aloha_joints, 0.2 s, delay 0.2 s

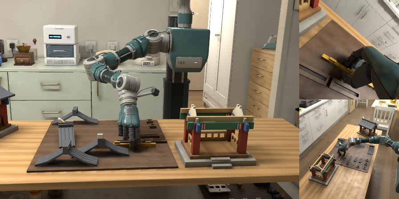R joints 55 56 -60 89 53 -57 33, 627 -294 24, -2 1 -100, 100 0 -2, 23, tips 15 28 125, 24 66 125, 6 65 125, -10 40 66, -21 39 60. Torso joints 642. Base. Camera 1744 -375 480, -96 12 -25, 11 99 3
[0.961, 0.986, -1.054, 1.549, 0.928, -1.003, 0.580, 0.24, 0.015, 0.028, 0.125, 0.024, 0.066, 0.125, 0.006, 0.065, 0.125, -0.010, 0.040, 0.066, -0.021, 0.039, 0.060, 0.642, 0.000, 0.000, 0.000]

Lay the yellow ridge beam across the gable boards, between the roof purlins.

[0.958, 0.987, -1.053, 1.553, 0.921, -0.996, 0.586, 0.20, 0.015, 0.031, 0.125, 0.024, 0.064, 0.125, 0.006, 0.063, 0.125, -0.010, 0.040, 0.066, -0.021, 0.039, 0.060, 0.642, 0.000, 0.000, 0.000]
